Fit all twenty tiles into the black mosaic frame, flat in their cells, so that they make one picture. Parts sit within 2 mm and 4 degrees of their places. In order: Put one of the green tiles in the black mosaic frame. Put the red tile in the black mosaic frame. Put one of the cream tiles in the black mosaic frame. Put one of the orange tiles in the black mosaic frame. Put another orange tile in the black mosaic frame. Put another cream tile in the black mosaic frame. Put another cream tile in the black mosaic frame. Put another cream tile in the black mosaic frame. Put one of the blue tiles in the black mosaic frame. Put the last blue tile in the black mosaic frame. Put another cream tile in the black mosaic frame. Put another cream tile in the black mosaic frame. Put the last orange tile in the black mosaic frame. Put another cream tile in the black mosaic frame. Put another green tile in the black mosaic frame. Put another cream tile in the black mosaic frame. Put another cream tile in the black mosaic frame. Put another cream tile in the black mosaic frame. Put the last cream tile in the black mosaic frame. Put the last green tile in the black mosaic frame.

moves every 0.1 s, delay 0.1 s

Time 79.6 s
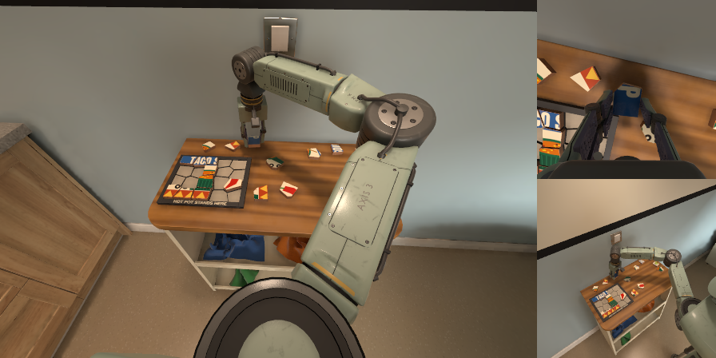C549 R490606392497599512595500530043e555549319

R487500479500454501500e509509497
R487500477500453501500e508511498
R487500477500452500500e506512500
R487501477500452500500e503512502
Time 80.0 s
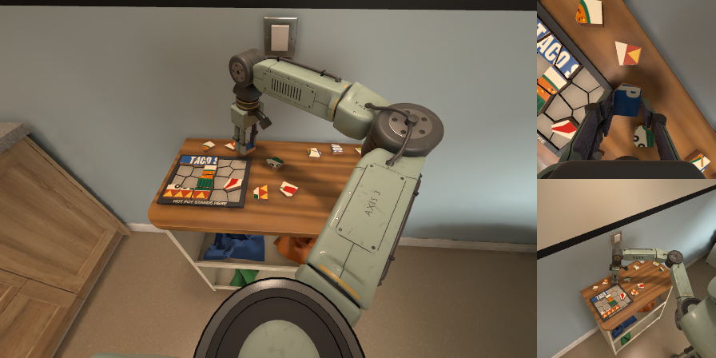C549 R485606382490599507553500585043e559554318

R487501478500454500500e501512503
R490503482500463500500e500510503
R493505487500473500500e499508503
R496506492499485500500e499505502
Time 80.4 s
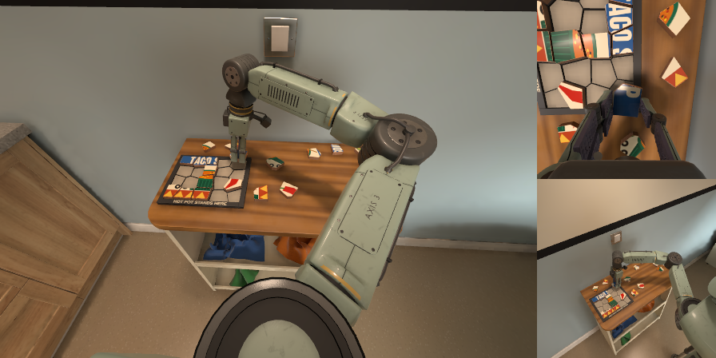C549 R480608374488599500499500600043e559558319

R498506497499495500500
R500505500500499500500
hold
hold
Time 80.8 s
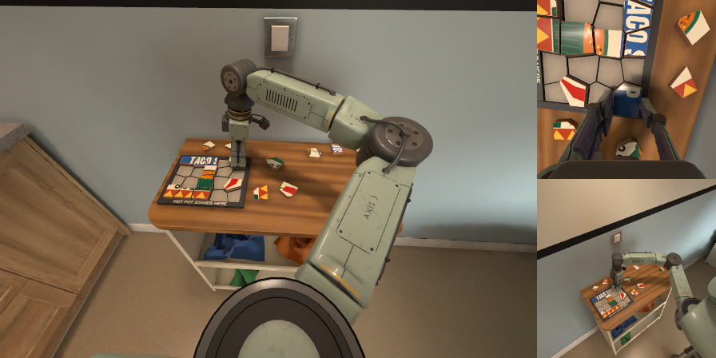C549 R480609373488599499494500600043e559559319

hold
R500505500
R501509501
R501509501
R501507500
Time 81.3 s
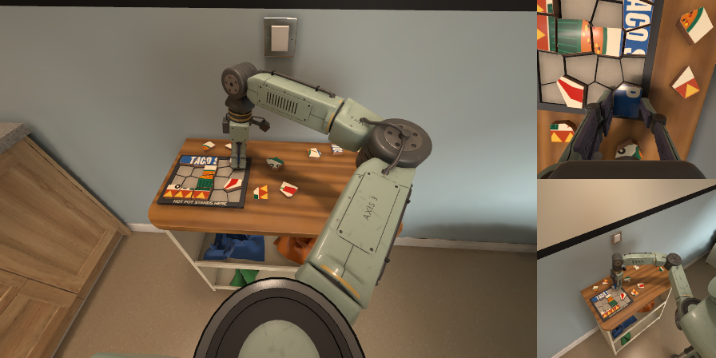C549 R480612374488599499494500600043e559561320

R500505500
R500503500500500500510
R500501500500500500505
R500500500
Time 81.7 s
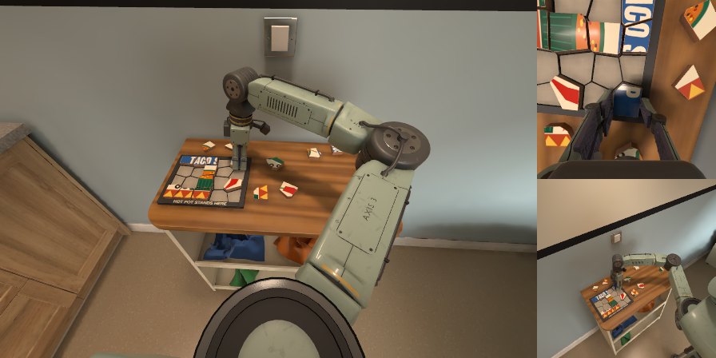C549 R480614374488599499494500600044e559562320

hold
hold
hold
R500494500
R501488500500501500497
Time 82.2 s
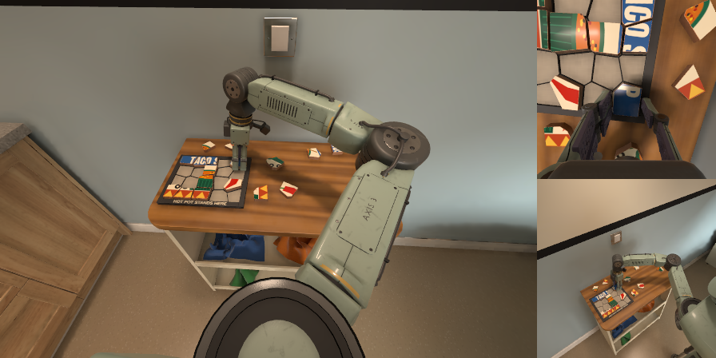C549 R480613374488599499494500600048e559561320

R505485501500503500500
R512487503500506500500
R527491507500514500500e513490487
R543496511500523499500
